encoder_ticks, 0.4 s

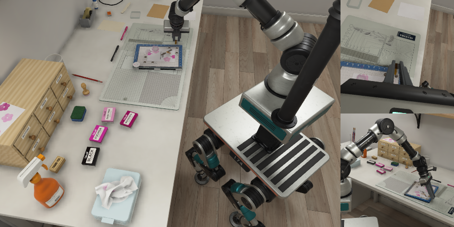R joints -28 51 -17 91 -27 25 -101, 654 67 47, 39 -30 -87, -61 -79 0, 15. Torso joints 151. Camera -300 795 900, 50 -36 -79, -58 -81 0
1729,2623,1849,3086,1746,2331,900,15,151

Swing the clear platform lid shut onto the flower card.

1726,2649,1843,3079,1742,2311,915,12,151
